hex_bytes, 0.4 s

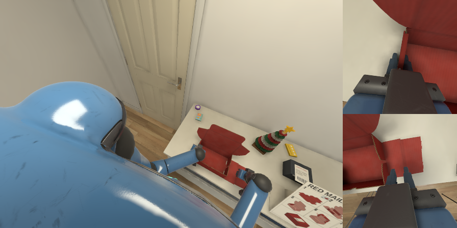R 439 805 123, 16 95 28, 87 0 -49, 23. L 209 890 325, 18 86 48, 86 10 -49, 17. Base. Camera 913, 0 80 60, 100 0 0

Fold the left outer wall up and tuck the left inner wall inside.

8CBAB9A4A8124D2801506800800800800800800E97800800800
